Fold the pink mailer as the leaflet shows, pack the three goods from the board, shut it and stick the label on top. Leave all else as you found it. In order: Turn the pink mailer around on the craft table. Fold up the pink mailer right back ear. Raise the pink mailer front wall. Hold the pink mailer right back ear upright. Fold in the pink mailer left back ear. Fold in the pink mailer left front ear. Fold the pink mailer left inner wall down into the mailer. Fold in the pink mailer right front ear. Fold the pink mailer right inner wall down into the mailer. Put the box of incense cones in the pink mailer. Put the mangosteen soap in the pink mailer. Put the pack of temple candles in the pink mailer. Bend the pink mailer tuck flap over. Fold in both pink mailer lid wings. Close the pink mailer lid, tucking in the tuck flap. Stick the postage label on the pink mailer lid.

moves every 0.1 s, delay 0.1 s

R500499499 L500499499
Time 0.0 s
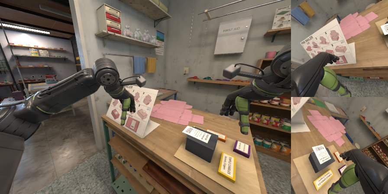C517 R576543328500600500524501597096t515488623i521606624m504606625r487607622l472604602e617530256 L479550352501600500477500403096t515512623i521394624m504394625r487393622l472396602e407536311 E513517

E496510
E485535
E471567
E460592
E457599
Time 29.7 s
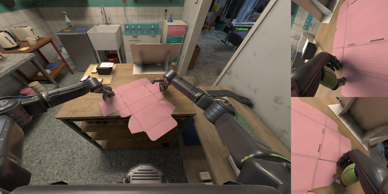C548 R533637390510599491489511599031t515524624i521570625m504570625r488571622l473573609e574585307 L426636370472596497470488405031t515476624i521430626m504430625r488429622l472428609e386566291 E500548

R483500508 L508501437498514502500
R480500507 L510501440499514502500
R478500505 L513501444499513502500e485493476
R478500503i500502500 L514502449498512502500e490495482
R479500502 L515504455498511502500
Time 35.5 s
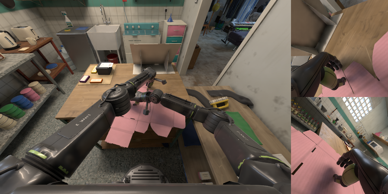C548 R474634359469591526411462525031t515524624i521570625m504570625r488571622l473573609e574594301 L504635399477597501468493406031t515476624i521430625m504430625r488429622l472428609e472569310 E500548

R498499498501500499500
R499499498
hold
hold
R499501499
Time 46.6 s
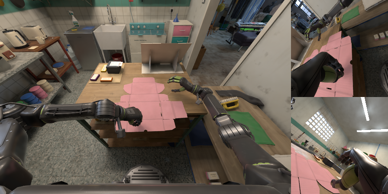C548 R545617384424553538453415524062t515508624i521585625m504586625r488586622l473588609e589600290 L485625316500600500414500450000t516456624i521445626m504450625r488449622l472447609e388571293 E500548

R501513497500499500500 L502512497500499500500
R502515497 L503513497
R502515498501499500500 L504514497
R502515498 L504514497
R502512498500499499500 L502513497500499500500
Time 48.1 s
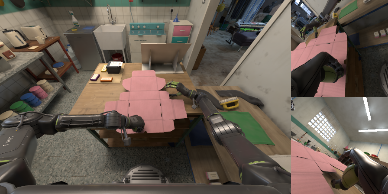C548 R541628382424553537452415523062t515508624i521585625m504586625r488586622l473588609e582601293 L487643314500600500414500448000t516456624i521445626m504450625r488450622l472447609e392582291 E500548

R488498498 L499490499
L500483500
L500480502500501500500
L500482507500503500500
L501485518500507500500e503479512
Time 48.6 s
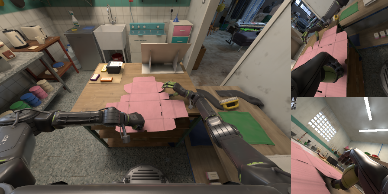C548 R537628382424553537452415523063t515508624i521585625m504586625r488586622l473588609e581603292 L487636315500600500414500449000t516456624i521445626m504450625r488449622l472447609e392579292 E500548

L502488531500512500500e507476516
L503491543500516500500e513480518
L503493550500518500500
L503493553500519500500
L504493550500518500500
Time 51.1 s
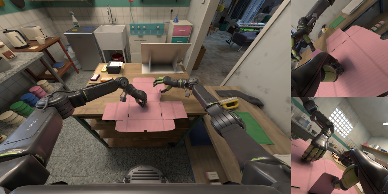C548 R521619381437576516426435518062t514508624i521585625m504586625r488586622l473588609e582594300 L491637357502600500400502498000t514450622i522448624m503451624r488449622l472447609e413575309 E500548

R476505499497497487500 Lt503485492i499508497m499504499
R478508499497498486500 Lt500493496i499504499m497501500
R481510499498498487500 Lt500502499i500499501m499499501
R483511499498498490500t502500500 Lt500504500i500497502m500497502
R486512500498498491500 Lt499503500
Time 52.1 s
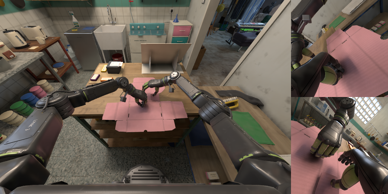C548 R506631380468595505406468514062t516508624i521585625m504586625r488586622l473588609e569586309 L491636357502600501400502498000t514457622i522449625m503451625r488449622l472447609e414575309 E500548

Rt499500500
hold
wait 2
R499500500
Rt499500501
hold
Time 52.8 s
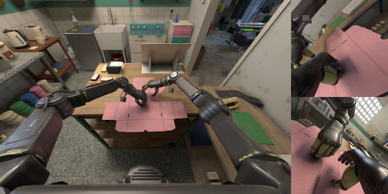C548 R506631380468595505407467514062t516508624i521585625m504586625r488586622l473588609e569586309 L491636358502600501400502498000t514457622i523449625m503451624r488449622l472447609e414575309 E500548

hold
Rt499500500
R499499500 Lt499499500i500496501m500498501
R501486499500502500500t498499500e511494500
R504469498500505499500 L496513497
R510463492500508498500t499500500
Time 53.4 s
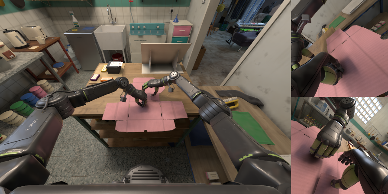C548 R506629380468595505407467516063t515508625i521585625m504586625r488586622l473588609e571585309 L491636357502600501400502498000t513456622i522448624m503451624r488449622l472447609e414575309 E500548

R514468484499511497500t501501500
R519478474499515497500
R523486465498518497500
R522493457498519498500
R517497453499519500500
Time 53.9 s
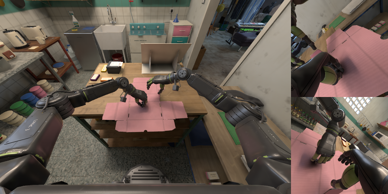C548 R515614370476596511412473538063t515508625i521585625m504586625r488586622l473588609e595580300 L491637357502600501400502498000t513456622i522449624m503451624r488449622l472447609e414575309 E500548

R510503450500518501500
R503508448502516503500
R498511446503515504500
R495512446503514504500 Lm499498502
R494513448504514504500
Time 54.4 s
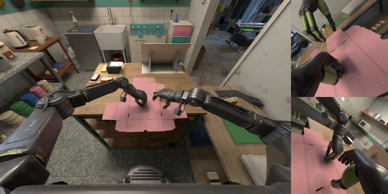C548 R520617343478595522430469564063t515508625i521585625m504586625r488586622l473588609e613583280 L491637358502600501400502498000t513456622i522449624m503451624r488449622l472447609e413575309 E500548

R495514449505514505500
R495517456505513505500 Li501497502
R495523467506511505500e494529461 Lt500500499
R495530478507509505500
R495535487508507505500 L495513498
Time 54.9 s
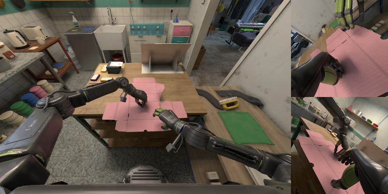C548 R518626318476590536451457576063t515508625i521585625m504586625r488586622l473588609e613599258 L491637358502600501400502498000t513457622i522449624m503452624r488449622l472447609e413575310 E500548

R496529493506504503500 Lt500499500
R498514498
R499503501
hold
hold
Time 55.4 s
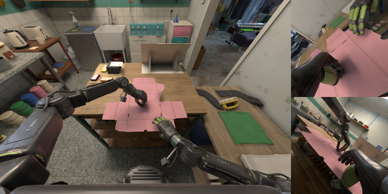C548 R516637315475586545458449575063t515508625i521585625m504586625r488586622l473588609e609607246 L491636358502600501400502498000t513457622i522450625m503452624r488449622l472447609e414575310 E500548

hold
hold
R499500501
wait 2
R498505504501501500500
R497509508
R497506512500501500500
R498500514 Li500496501
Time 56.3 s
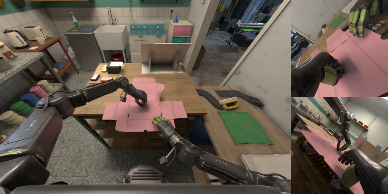C548 R516639316475585546458448575063t515508625i521585625m504586625r488586622l473588609e608608246 L491636358502600501400502498000t513457622i522450625m503452624r488449622l472447609e413575310 E500548

R498493510499501500500
R498488505497501499500
R498485503496501498500
R498484504496501497500
R498484506496501497500
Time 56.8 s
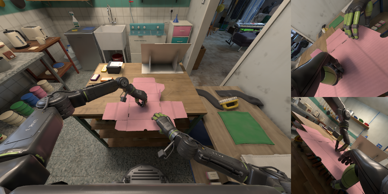C548 R515636321477587543459451577065t515506625i521585625m504586625r488586622l473588609e607608252 L491637358502600501400502498000t513457622i522449624m503452624r488449622l472447609e414575310 E500548

R498484507495502497500t500504499e496496523
R497483510493503497500
R497483512492503496500t500506500
R497484515492503496500t500507500 Lm500498502
R497484517492503496500
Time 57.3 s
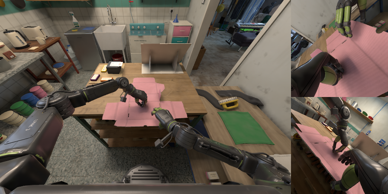C548 R515628325484593534460463584066t515505624i521585625m504586625r488586622l473588609e603607264 L491637358502600501400502498000t513457622i522449624m503452624r488449622l472447609e413575309 E500548

R498485518494504497500t500508500
R498487519496505498500
R498490521497505499500
R499492523498506500500t501508501
R500495524499506500500
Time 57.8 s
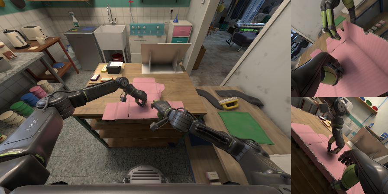C548 R514622334490596525465473590065t515506624i521585625m504586625r488586622l473588609e597606277 L491637358502600501400502498000t513457622i522449624m503452624r488449622l472447609e414575309 E500548

R499498524500506500500
R499502525502506500500t501509500
R499506525503506500500
R499510523504505501500t501509500
R499512520504504501500e496503500
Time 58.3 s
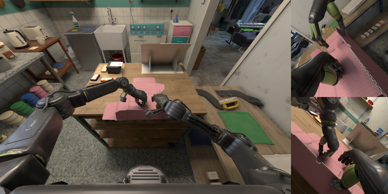C548 R515622346493596527475473593063t514507625i521585625m504586625r488586622l473588609e591607282 L491637358502600501400502498000t513457622i522449624m503452624r488449622l472447609e414575309 E500548

R499513515504503501500t502509500 Lm500498501
R499513511503501501500 Lt500498500
R500516509503500501500 Li500497501
R501516509t503513500
R501502507500495499500t504514500
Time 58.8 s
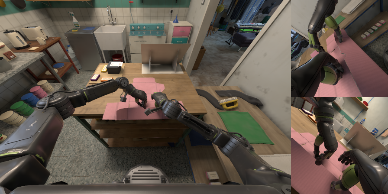C547 R514625353492594532479467592067t513504624i521585625m504586625r488586622l473588609e589608283 L491637359502600502400502498000t514457622i522448624m503451625r488449622l472447609e414575310 E500548

R500484506498490499500t504515500
R500471506498487499500t503515500
R501469504497485497500 Lt501492497i500501500m500501500
R503473506497482496500t499498500 Lt503476489i499510496m501505498
R506478510497480494500t498492500 L495511498t506463478i498518491m501509495
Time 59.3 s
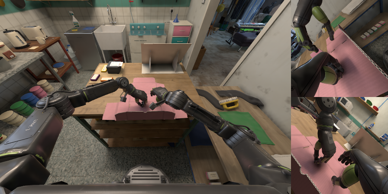C548 R514616353491596525461474588052t517518624i521585625m504586625r488586622l473588609e594599288 L491637358502600501400502498000t514456622i522449624m503451624r488449622l472447609e414575309 E500548

R508485514498478493500t498490500 L495503497t506463477i498519490m502509495e498496501
R509491517500476492500 L495494497501500502500t507467478m502509495
R510494518501476492500 L496489495507500501500t508469480i499520490
R510494518501475492500 L497487491514500501500m501512494
R510497518503475492500 L497491487519500501500
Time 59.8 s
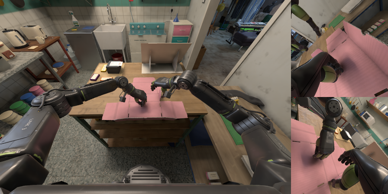C548 R519608361495598519425484564062t516509624i521585625m504586625r488586622l473588609e598585293 L490634356500600505400500498000t512447620i520448624m501450625r488449622l472447609e411572307 E500548

R510500519504475492500 L498497487521500500500t507475483i499518491m503510495
R510505521505475491500 L499503490516500499500t505482488i499513494m503508496
R510507523506475491500 L499508494509501500500t504490494i500509497m503506497
R509510522506477492500 L499512498t502499498i501504499m503504498
R509512520506479493500 L500512499501500500500t500508502i499498502m501502499
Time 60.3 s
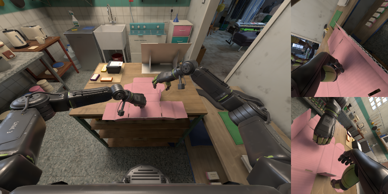C548 R526610373501597524403495522062t516509624i521585625m504586625r488586622l473588609e593579301 L489634353499594534400500499000t514443618i523450624m503449625r488449622l472447609e401570303 E500548

R507517514505484495500 L500512499t499510503i500496503m500501500e504504501
R504521510504489496500 L498516499t498509502
R502527506 L497517500i502492503
R501529503500498499500 Lt498506501
R501519501 Lt498505501i503490503
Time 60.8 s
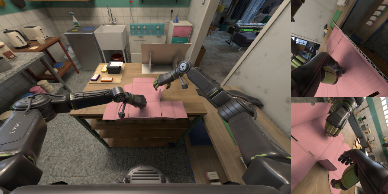C548 R529621382502595532400503496062t516508624i521585625m504586625r488586622l473588609e586580306 L490636354501593536400501499000t513450619i522455624m503451625r488449622l472447609e402572305 E500548

R500506501 Lt497505501i504489503
Lt497505500
R500499500 Lt496505500i504488503
Lm500498501
hold
hold
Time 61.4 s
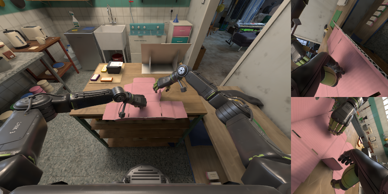C548 R529626382502595531400504495062t516508624i521585625m504586625r488586622l473588609e585582305 L490636354501594535400501499000t513453617i522457623m503452624r488449622l472447609e402572304 E500548

R500499500
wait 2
Rt502517500i500486500m500505500r500505500l499498500
Rt502524501i502492502
Rt503529498i501482498l500497500
Rt503528496i500482497l501497500
Rt503523495i499482496
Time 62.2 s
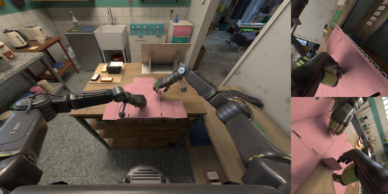C548 R529625381502595531400504495038t518529625i522575626m504590625r487590622l472585609e585582305 L490636354501594535400501499000t513453617i522457623m503452624r488449622l472447609e402572304 E500548

Rt502515496i499483494 Lm499497502
Rt501510497i499484493
Rt501513494i499484493
Rt501517492i499484493
Rt500519490i499484492
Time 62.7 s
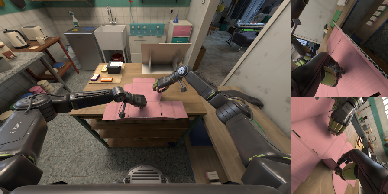C548 R529626382502595531400504495014t520546622i522559623m504591625r487591622l473583609e585582305 L490636354501594535400501499000t513453617i522457623m503452625r488449622l472447609e402572304 E500548

Rt499521489
Rt498522488
R500500499500500500500t498524487
R500499498
R501496494 Lt497503502
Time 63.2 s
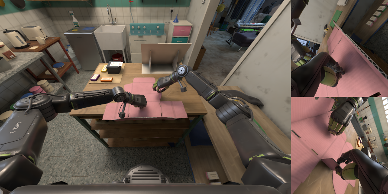C548 R529625381502595531400503496012t519548621i524560623m504591625r487591622l473583609e585582305 L490636353501594535400502499000t513453617i522457623m503452625r488449622l472447609e402572304 E500548

R500492489500500500500
R500491486
R501492485e514497494 Lm500497501
R500492483
R500492482 L495516499
